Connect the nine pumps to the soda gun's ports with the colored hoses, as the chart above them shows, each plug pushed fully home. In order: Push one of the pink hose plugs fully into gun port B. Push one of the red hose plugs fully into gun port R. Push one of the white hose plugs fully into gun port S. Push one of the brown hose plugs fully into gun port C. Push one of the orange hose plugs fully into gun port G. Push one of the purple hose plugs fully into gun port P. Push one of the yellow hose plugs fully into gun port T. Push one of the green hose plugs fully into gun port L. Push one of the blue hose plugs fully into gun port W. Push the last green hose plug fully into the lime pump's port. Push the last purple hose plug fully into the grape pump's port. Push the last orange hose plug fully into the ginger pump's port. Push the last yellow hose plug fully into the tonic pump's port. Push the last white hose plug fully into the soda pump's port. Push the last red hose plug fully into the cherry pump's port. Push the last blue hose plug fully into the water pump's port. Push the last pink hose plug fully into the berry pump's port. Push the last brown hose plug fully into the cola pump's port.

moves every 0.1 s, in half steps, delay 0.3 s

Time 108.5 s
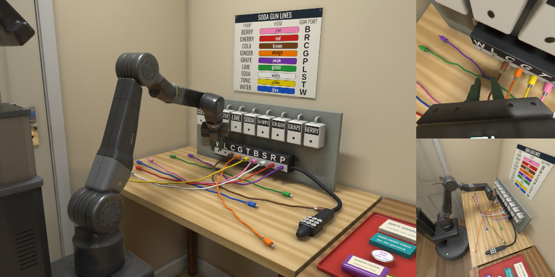C514 R507601609506590543599499488022e446513520

R437516544498462500500
R437516544498462500500
R436516542498464500500
R436516542498464499500
R439516544498464499500
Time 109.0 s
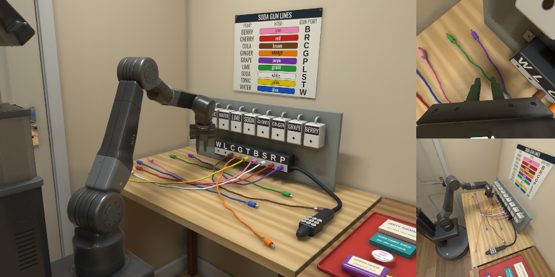C514 R490606622491591541597500523022e444516529

R440516548498464499500
R440518550498464500500
R441518553498464500500
R446516558498466499500
R453516559500470498500
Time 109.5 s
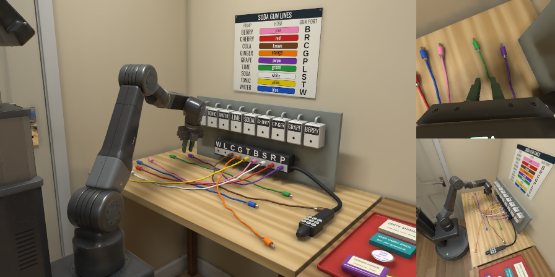C514 R473611635479592533584500554022e442523540

R466512547500478500500
R480506529500486500500
R491500513
R497498503
hold
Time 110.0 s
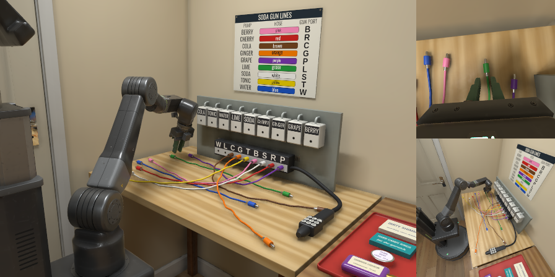C514 R463615649473593525569500573022e441533553

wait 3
R501496498
hold
hold
R501498498
hold
R501500498500500500497
R501510498
R501524498
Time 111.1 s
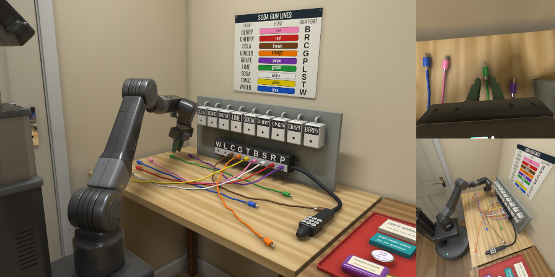C514 R463615650473593526568500573022e441534553

R501530498500498500500
R501530498
R501526498
R500518498
R500508498502500500500
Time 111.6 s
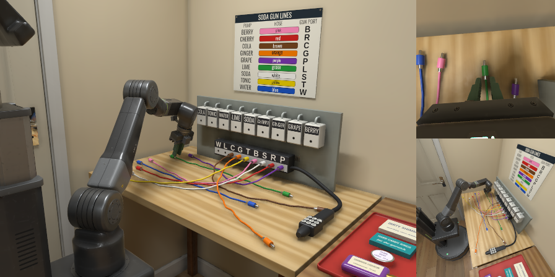C514 R463621650473593525568500574019e441536555

hold
hold
R501496498500500500481
hold
R500498498
hold
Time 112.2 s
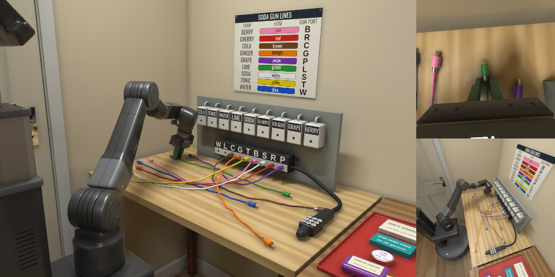C514 R463624650473593526568500574019e442536556

hold
hold
hold
hold
hold
hold
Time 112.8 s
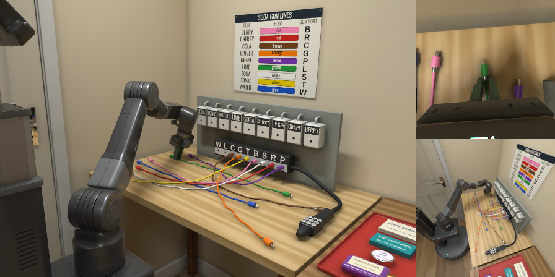C514 R463624650473593525568500574008e442536556

R496478493500508500500
R495458487500518500500
R505452476500528500500
R516460465500536500500
R529470458500538500500
R534478455500538500500
R539486456500538500500
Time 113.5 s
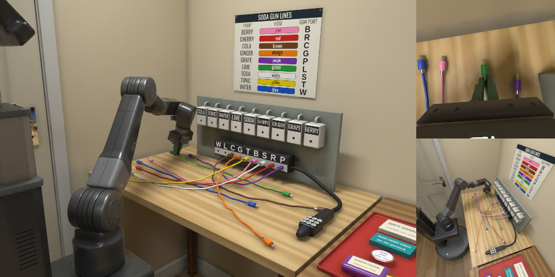C514 R464617646477593529578500562008e439529548

R538488454500538500500
R538488454500538500500
R540486453500538500500
R540486451500538500500
R540488451500538498500
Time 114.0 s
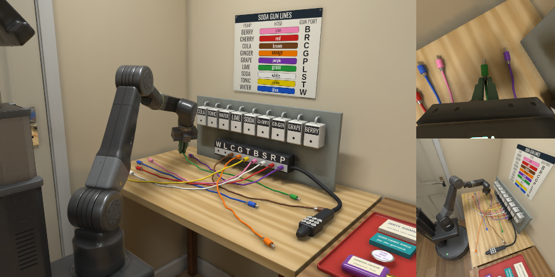C514 R473612635489593536595500530008e439520537

R540488451500538498500
R538488454500540500500
R540488453500540500500
R540486451500538500500
R540488451500538500500
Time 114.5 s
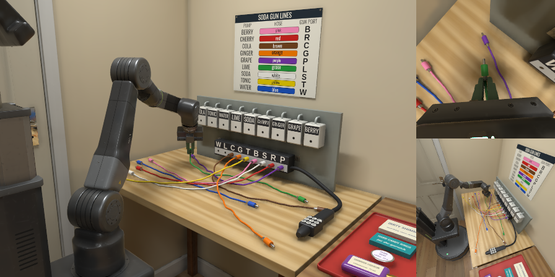C514 R484609622502593538600500494008e438514527

R540488453500538500500
R542492461500538500500
R544496469500538498500
R551506488498538499500
R554512503500536500500
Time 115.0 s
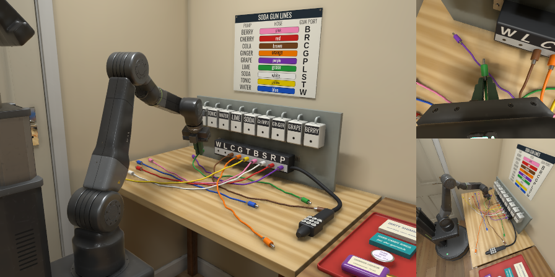C514 R494606610515593535591501459007e438511520

R546514513500528500500
R532512515500520500500
R516506508
hold
hold
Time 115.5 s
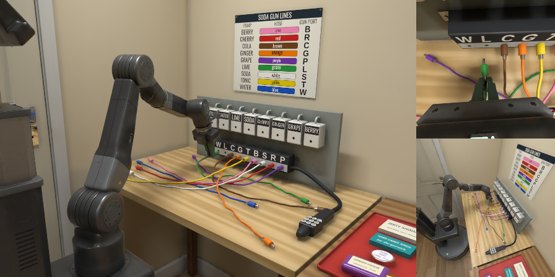C514 R507609609525593528574500433007e443515527

R500498498
hold
hold
hold
R498500500
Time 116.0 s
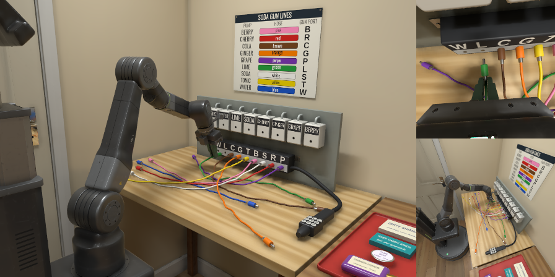C514 R508609610526593527573500431007e443515527

hold
R500498498
hold
hold
R508498508500502500500
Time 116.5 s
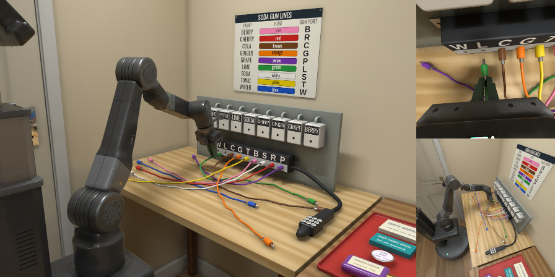C514 R508610610526593527573500431007e443515527

R516498517
R519498518
R516496515
R514498513
R514500513
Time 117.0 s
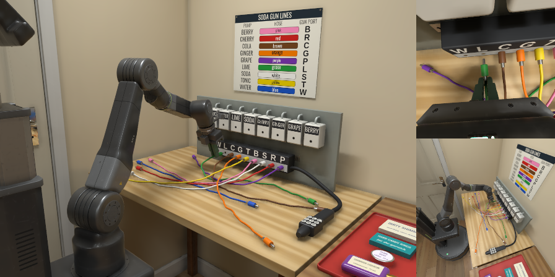C514 R511610612526593527572500431007e445517530

R516498517501500498500
R519498520503500497500
R522498523507500494500
R526498529
R523498527
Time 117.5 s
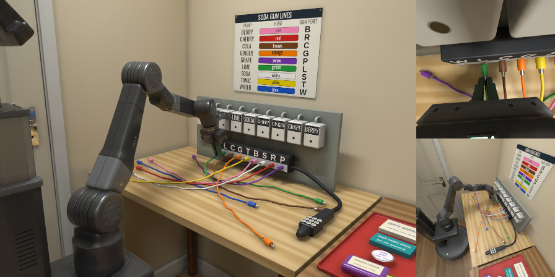C514 R513610615525593525572500430007e447520533

hold
hold
R512498514
R506498507505500497500
R502498501
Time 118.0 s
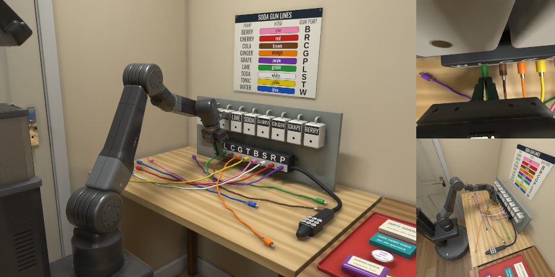C514 R515610616525593525572500430008e448521534

R500498498503500497514
R500498498502500500500
R500498498
hold
hold
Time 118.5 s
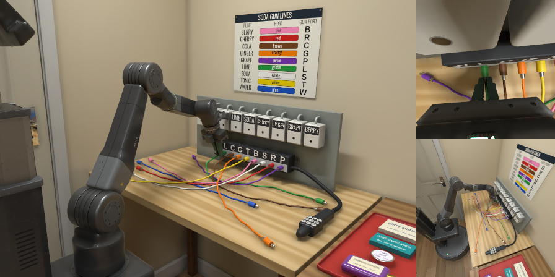C514 R515610616526593527572500430009e448520533

hold
hold
hold
R489482488500492498500
R478466479500482498500
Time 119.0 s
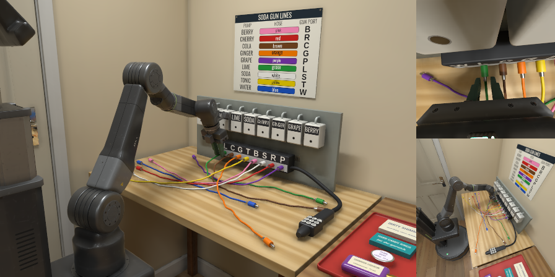C514 R514610616526593527572500430022e447520533

R465454476500472500500
R456458478500466502500
R442474491500464500500
R432494506500462500500
R425506514500462500500
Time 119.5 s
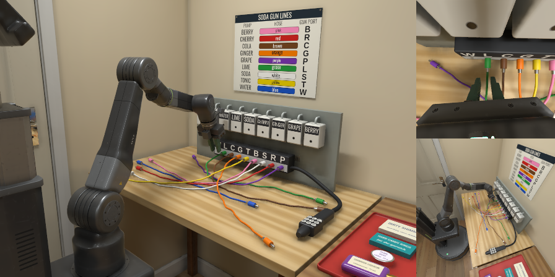C514 R508602612521593531584500445022e443514525

R423510513500462500500
R420512511500462500500
R420514511500462502500
R421514513500462502500
R421514513500462500500
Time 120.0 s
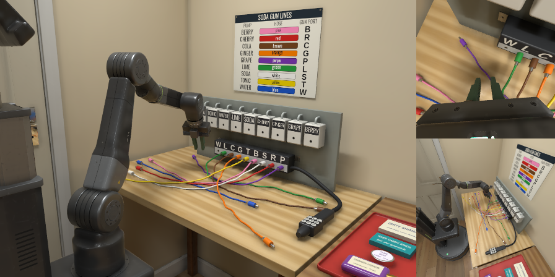C514 R488603615509593536598499478022e437512522

R418514512500462500500
R418514512500462502500
R420514511500462502500
R420516511500462500500
R420514509500462500500
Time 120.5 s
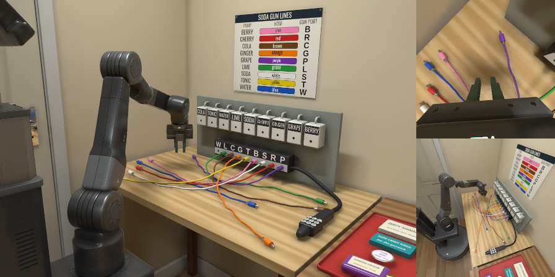C514 R466607619495593537599500514022e432511523

R420514509500464500500
R420514509500464500500
R420514511500462502500
R422514511500462502500
R428512509500464500500
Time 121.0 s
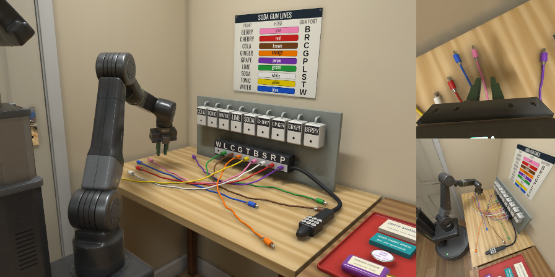C514 R444612623483593533588499547022e427512526

R442510506500472500500
R460506504500480502500
R479502499
R493498498
hold
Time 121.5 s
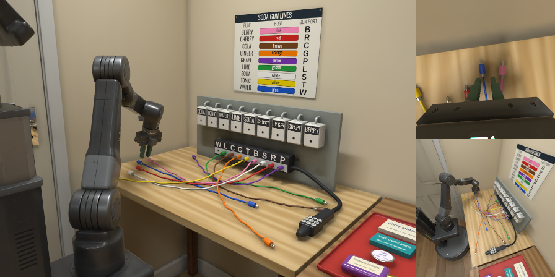C514 R427615626474593526571500570022e423515531

hold
R503512497500498500497
R503524497
R503530497
R501528498
R501524498
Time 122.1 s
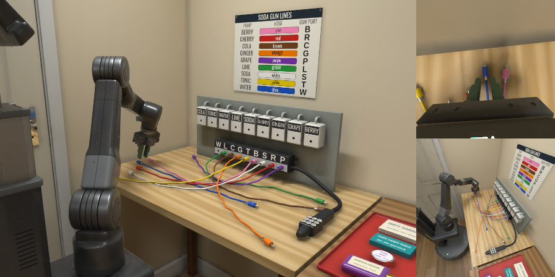C514 R427617626473593526570500572022e423516533

R501518496
R501510496
R500502498
hold
R500498498502500500481
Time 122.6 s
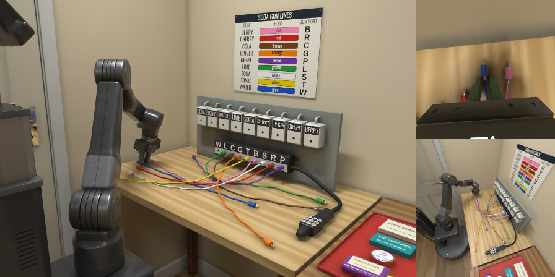C514 R427624626473593526570500572019e423517535

hold
hold
hold
hold
hold
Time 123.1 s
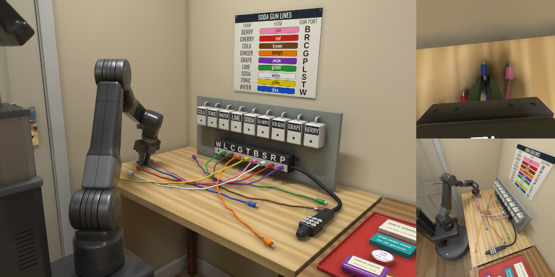C514 R427624626473593527570500571019e423517535

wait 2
R501476498500508500500
R506456499500516500500
R521450495500526500500
R541460490500534500500
R557472488500538500500
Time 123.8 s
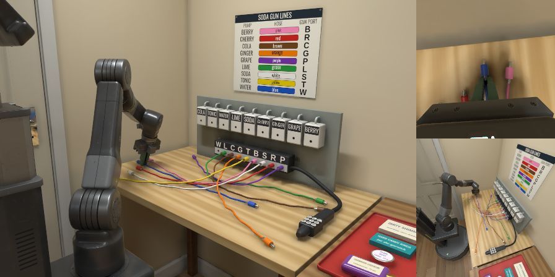C514 R427621626474593528573500569007e423516533

R563482487500538500500
R567486486500538500500
R566486484500538500500
R568488483500540500500
R566488484500538498500
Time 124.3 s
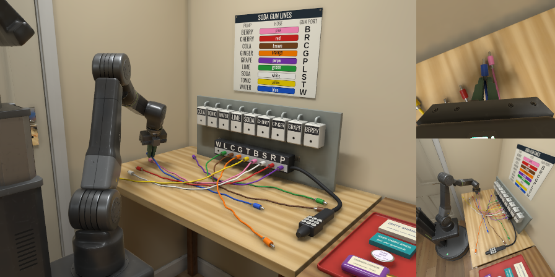C514 R440613624484593534591500542007e426512526

R566488484500538498500
R566488484500538500500
R568488483502538500500
R568486483500538500500
R566486482500538498500
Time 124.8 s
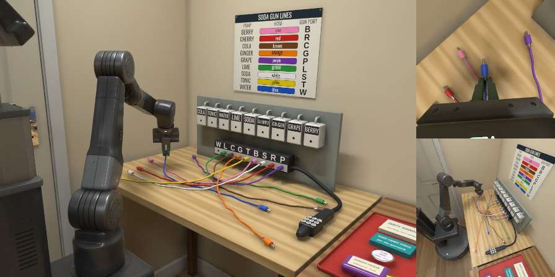C514 R458610619497593537600500507007e429511522

R566488484500538498500
R566488484500538500500
R568488483500538500500
R567492486500538500500
R568496492500538498500
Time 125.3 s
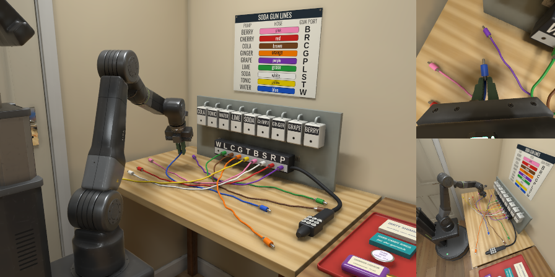C514 R476607615511593536596500471007e433510521

R567504506500538498500
R564512517502536500500
R550516519502526500500
R536512514500518500500
R518504508
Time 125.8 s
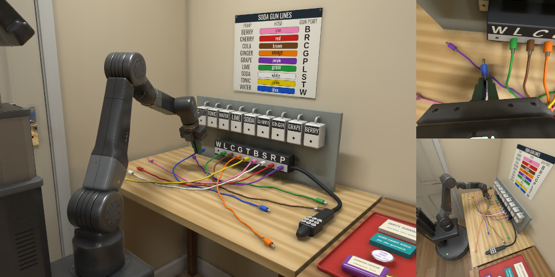C514 R494607614523593530580500439007e438514527

hold
hold
hold
R506498509
R514500517
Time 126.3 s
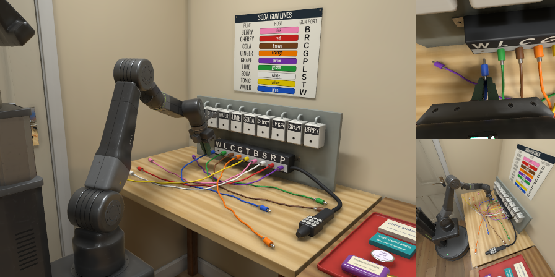C514 R501609617526593527572500431008e441517530

R517500519
R514498515
R514496513501500498500
R513498511
R516498517
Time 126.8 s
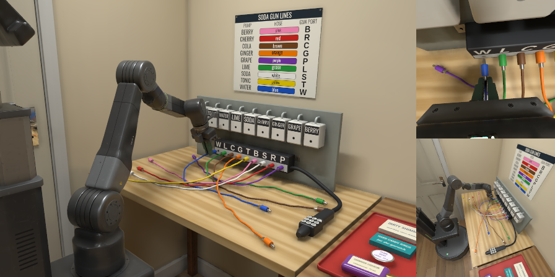C514 R504609621526593527572500431008e443519534

R522498521505500497500
R522498523
R525498527
R525500527
R522500523
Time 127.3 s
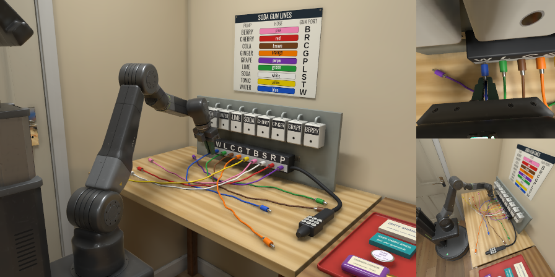C514 R506610622525593526572500431008e444521537

hold
R519498520509500494500
hold
hold
R514498513507500494500
R508498506505500497500
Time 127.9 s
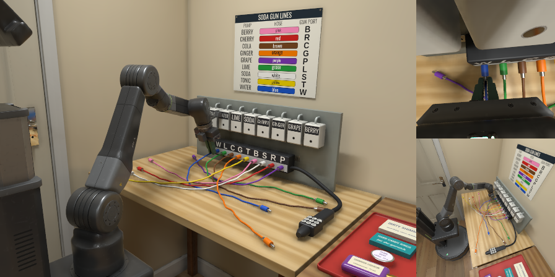C514 R507610623525593526572500431008e445522537

R502496501
R500496498503500497514
R500496498
hold
R500496498
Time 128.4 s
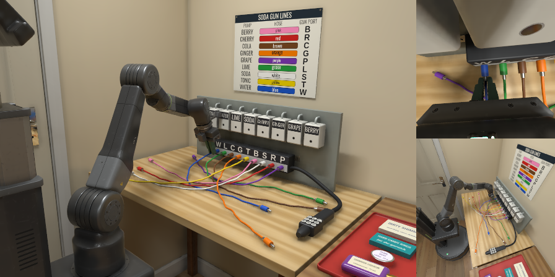C514 R507610623526593526572500430008e444521536

hold
hold
hold
hold
R491484488500504500500
